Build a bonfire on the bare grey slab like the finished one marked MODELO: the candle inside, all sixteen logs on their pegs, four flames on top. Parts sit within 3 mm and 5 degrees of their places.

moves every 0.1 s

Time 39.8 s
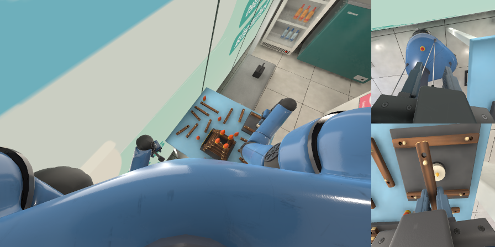C565 R633698332499600500588501452017e578647275 L454700285500600500581500559042e440649206

R534520492500509499500
R520515494500506499500
R509508497
hold
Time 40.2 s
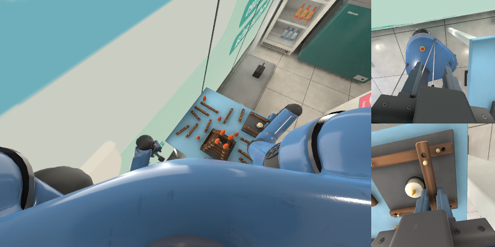C565 R644705329500600500583500444017e584644276 L454700284500600500581500559042e440649206

hold
hold
hold
hold
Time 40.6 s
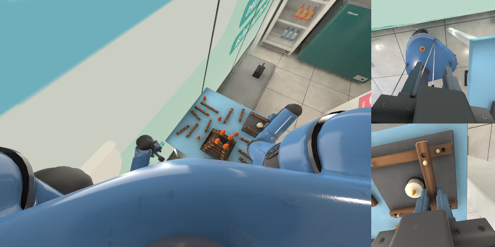C565 R644705329500600500583500444017e584644276 L454700284500600500581500559042e440649206

R506501496
R511503492
R511504492
R508504495
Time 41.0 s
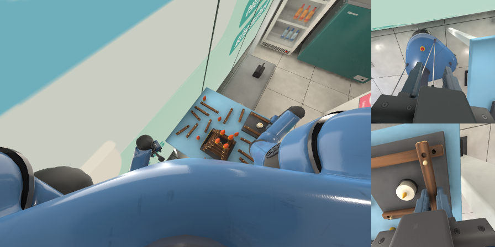C565 R648707326500600500583500444017e586644276 L454700285500600500581500559042e440649206

R504504497
R501504499
R500505500
R500505500
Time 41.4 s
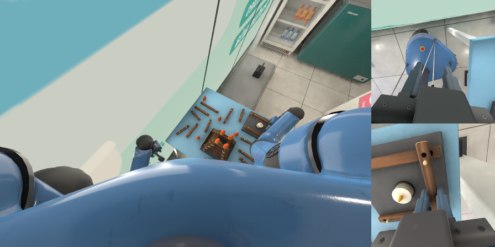C565 R648709326500600499583500444017e587643276 L454700284500600500581500559042e440649206

R500505500
R501504500
R500503500
hold
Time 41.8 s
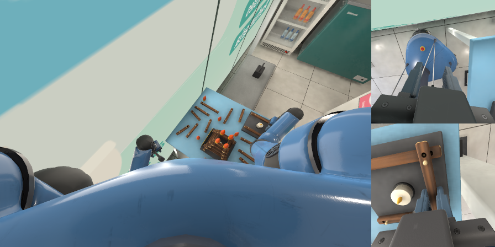C565 R649710326500600500583500444017e587643276 L455701285500600500581500559042e440649206

hold
R501501500
hold
L500499500
hold
R500500500
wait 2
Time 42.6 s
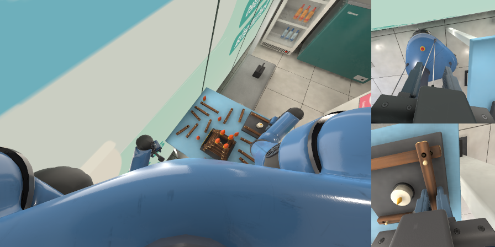C565 R649710326500600500583500444017e587643276 L454700284500600500581500559042e440649206

hold
R500500500500500500516
hold
hold
hold
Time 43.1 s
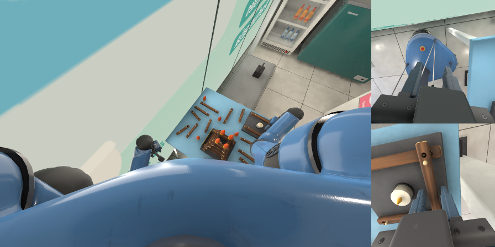C565 R649710326500600500583500444033e587643276 L454700284500600500581500559042e440649206

hold
R499493500
R497483501500499500500
R485478507500494500500
